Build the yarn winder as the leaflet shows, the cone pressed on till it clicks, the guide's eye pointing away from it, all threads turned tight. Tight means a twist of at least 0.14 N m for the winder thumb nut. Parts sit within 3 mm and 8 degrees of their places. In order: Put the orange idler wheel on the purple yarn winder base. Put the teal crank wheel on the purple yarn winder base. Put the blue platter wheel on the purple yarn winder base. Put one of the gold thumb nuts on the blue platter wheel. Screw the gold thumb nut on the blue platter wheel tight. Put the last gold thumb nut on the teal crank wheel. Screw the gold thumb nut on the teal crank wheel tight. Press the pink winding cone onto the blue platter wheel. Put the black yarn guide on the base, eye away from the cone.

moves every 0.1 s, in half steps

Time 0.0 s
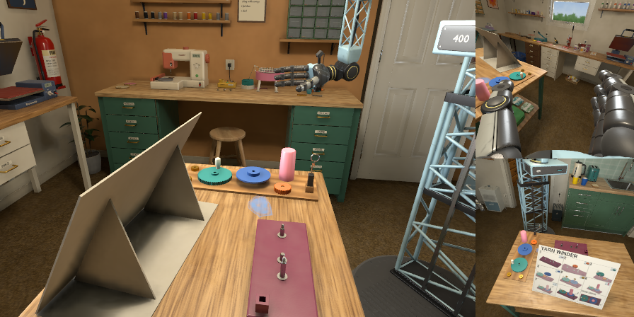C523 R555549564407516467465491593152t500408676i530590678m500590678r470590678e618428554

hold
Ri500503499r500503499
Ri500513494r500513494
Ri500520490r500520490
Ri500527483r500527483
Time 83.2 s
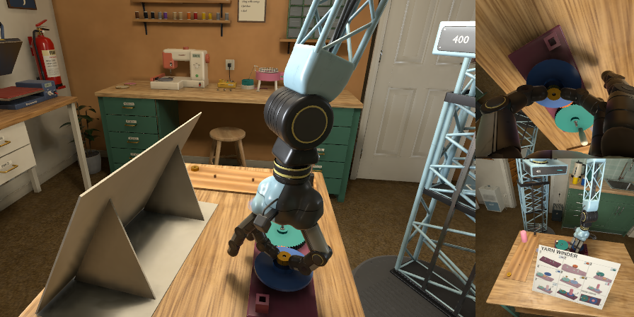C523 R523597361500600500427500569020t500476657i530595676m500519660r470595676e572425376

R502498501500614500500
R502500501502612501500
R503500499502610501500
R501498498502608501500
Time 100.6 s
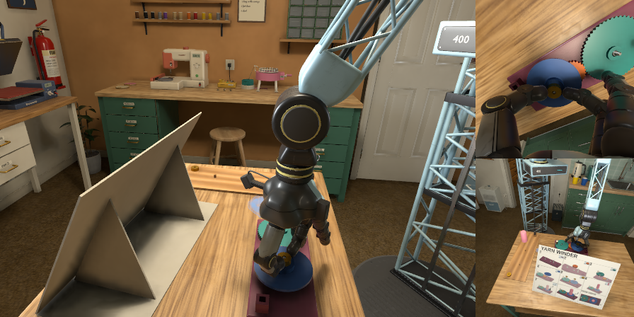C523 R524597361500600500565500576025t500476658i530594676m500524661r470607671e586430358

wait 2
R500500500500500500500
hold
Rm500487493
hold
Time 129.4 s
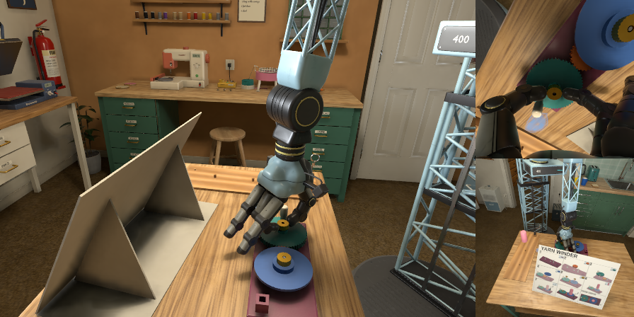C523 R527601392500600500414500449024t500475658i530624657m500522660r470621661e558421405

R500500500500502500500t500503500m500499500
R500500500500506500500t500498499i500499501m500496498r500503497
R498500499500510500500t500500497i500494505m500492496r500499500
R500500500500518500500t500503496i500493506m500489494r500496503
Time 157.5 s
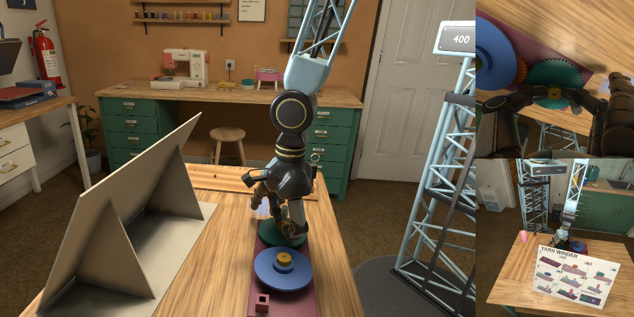C523 R528602392500600500473500596020t500477657i530604672m500520659r470603673e565424387

Ri500496502
Ri500496502
Rt500504498m500493497r500502499
R502500501500496500500t500501499i500501500m500497499r500501500
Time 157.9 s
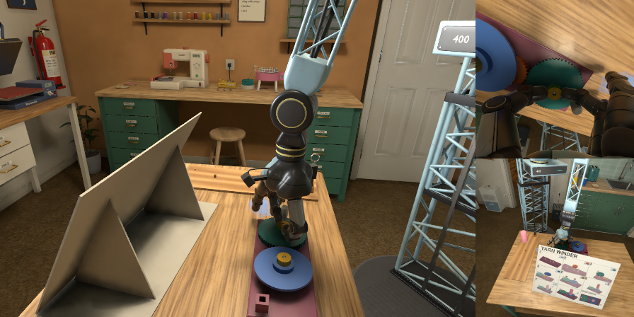C523 R528602392500600500473500596020t500476657i530600674m500520660r470606672e565424387

R502500501500492500500t500499500i500503499m500500501r500499500
R502500501500478500500i500502499m500501500
R500500500500460500500t500499500
R500500500500428500500t500499500m500501499
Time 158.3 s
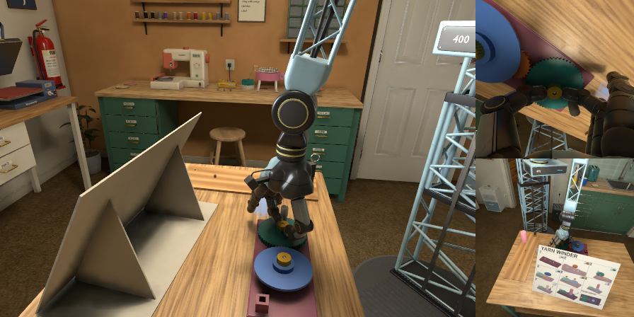C523 R528602392500600500454500589024t500475657i530603673m500522660r470599676e564423389

R498500499500400500500t500497500i500502499m500503500r500507496
R498498499500388500500t500496500m500504499
R498498499501386498500t500497500m500503500
R500500500501386498500i500507495m500502500r500509494
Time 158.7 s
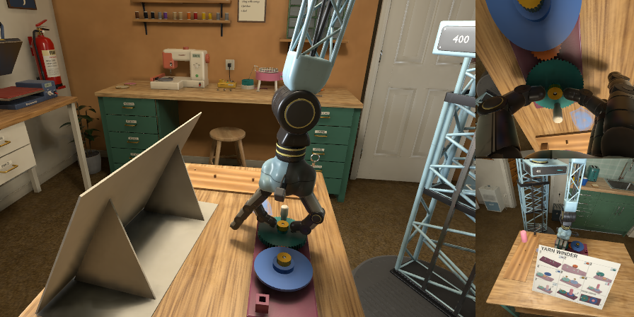C523 R528601392500600501404499527030t500472657i530605672m500525659r470606672e561422396

R499500502498386499500t500499501i500511493r500512491
R499500502498386499500i500512492r500509494
R500498500498394499500i500512491r500513490
R501500498500434500500
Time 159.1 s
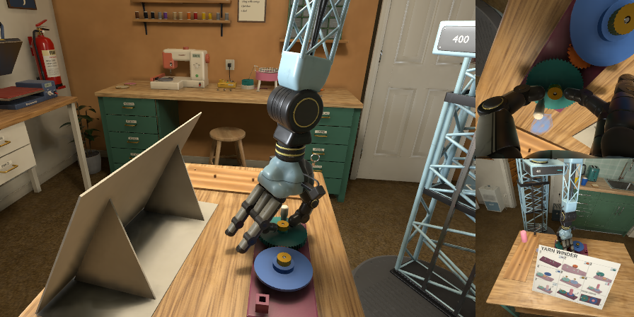C523 R528601392500600499413499451032t500471658i530619662m500526660r470618663e558422404

R500500500500476500500i500505496r500509493
Ri500504496
Rr500503497
Rt500502500i500503497m500499501
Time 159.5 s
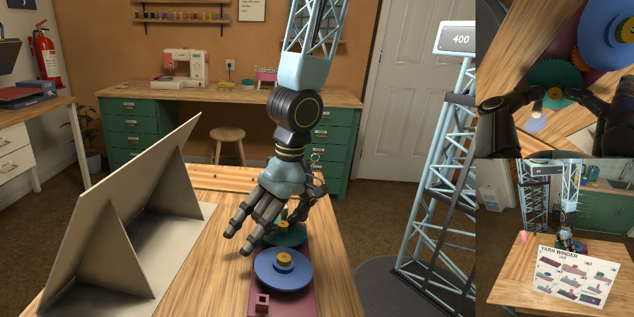C523 R527601392500600499415499447032t500471658i530621661m500526660r470624658e557422405

Rt500506500m500495501
R500500500t500509500m500492500
R500500500500502500500t500504500m500495500
R500500500500504500500t500499500m500500499
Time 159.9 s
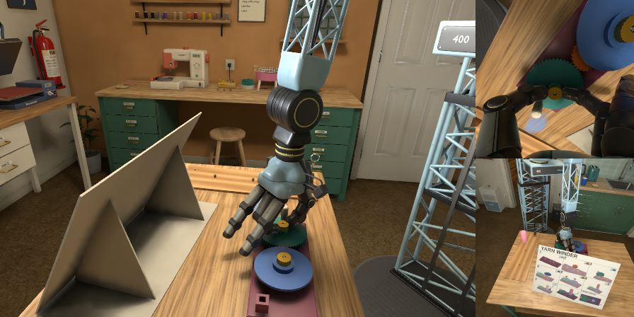C523 R527601392500600499415499448022t500476658i530621661m500522661r470624657e557422405

R500500500500506500500t500499499i500503497m500496498r500499501
R500500500500508500500t500503498i500499500m500491496r500493506
R500500500500518500500t500505497i500495504m500488495
R500500500500534500500i500494505m500490495r500492506
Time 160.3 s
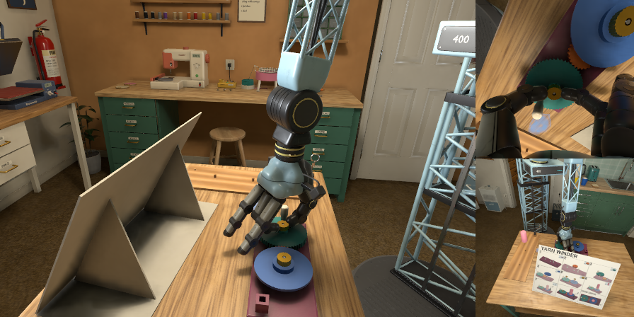C523 R527601392500600499410499457021t500476657i530614666m500520660r470618662e558422404

R502500501500568500500t500506497i500495504m500489495r500492506
R502500501500598500500i500496503r500492506
R502500501500612500500r500492505
R502500501500614500500i500497502r500492505
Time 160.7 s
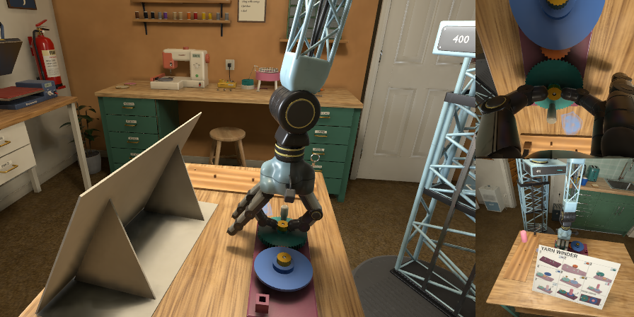C523 R527602392500600499403500526020t500476657i530610669m500520660r470608669e560422399

R502500501502614501500r500492505
R502500501502614501500r500492505
R502500501500612500500r500492504
R502500501500606500500i500499501r500495502
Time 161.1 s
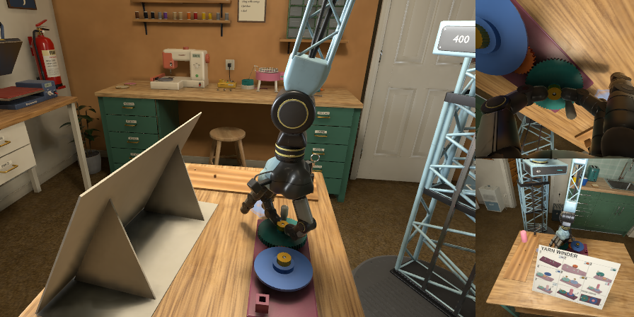C523 R528602392500600500454500589020t500476657i530608670m500520660r470599675e563423391

R502500501500568500500
Rt500506498i500499500m500490496r500497501
hold
hold
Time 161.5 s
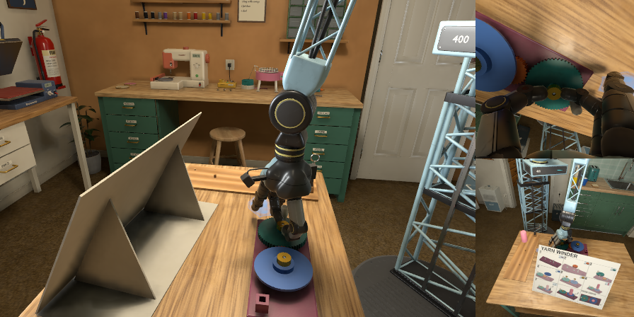C523 R528602392500600500473500596020t500476657i530603674m500519660r470596676e565424387

Rt500503499i500503498m500495498
R500500500502494501500t500500499i500504498m500499500r500501499
R500500500500480500500t500499500m500500499
R500500500500460500500t500499500m500501500
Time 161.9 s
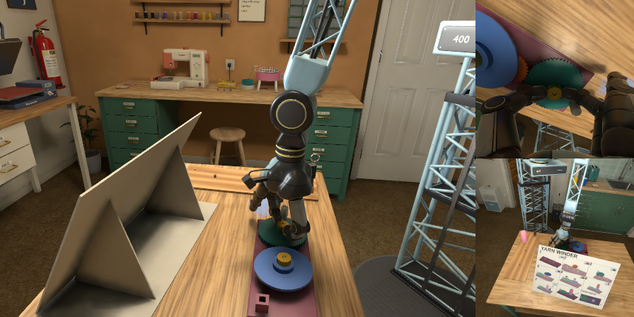C523 R528602392500600500464500593023t500475657i530605672m500521660r470596675e565424387

R500500500500430500500t500499500r500501500
R500498500500402500500t500498500i500502499m500501500r500503499
R498498499498388499500t500495500m500505500
R498498499498386499500t500496500
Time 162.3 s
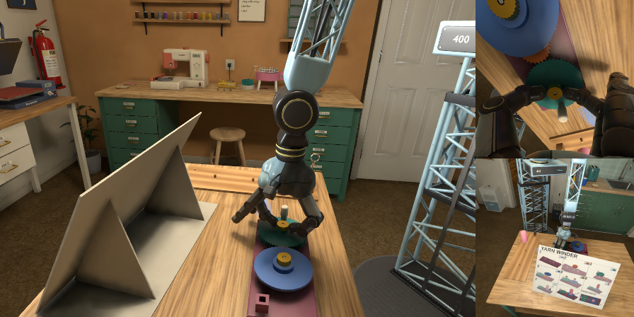C523 R528602392500600500412500547029t500472657i530606671m500524660r470599674e562423394

R498500499500386500500t500498500i500502498m500504499r500504498
R500500500500386500500i500508494m500502500r500513493
R500500500500386500500t500500501i500510493r500516490
R500500500499394497500i500518486r500516489
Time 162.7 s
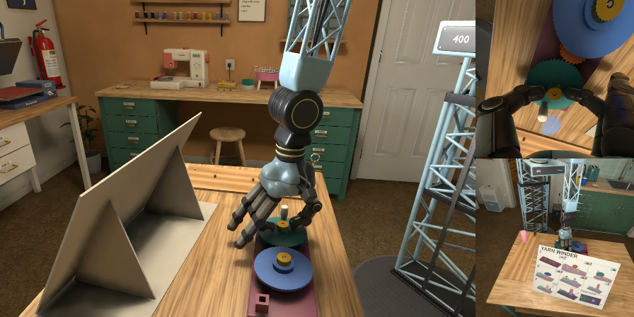C523 R527602392499600500406499466033t500471657i530611668m500527660r470612667e559422402

R500500500501434498500i500514489r500513490
R500500500500476500500r500509493
Ri500508493r500506495
Ri500505496
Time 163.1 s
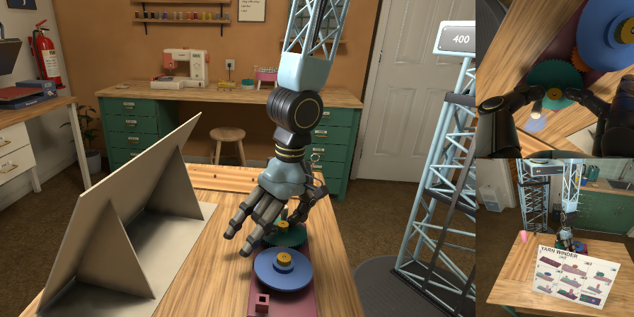C523 R527602392500600500415500447033t500471658i530622659m500527660r470623658e558422405

Rt500502500i500504496m500498500r500502498
Rt500505500m500495500
Rt500509500m500492500
R499498502500502500500t500509500m500495500
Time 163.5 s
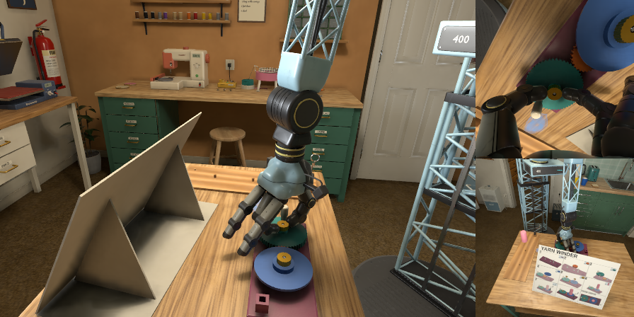C523 R527602392500600500415500448022t500476658i530624657m500522660r470624657e558422405

Rt500498500m500495500
R499500502500504500500t500499498i500499501m500496498r500499501
R500500500500508500500t500501497i500494505m500492496r500496503
R502500501500520500500t500505496i500493506m500490494r500493506
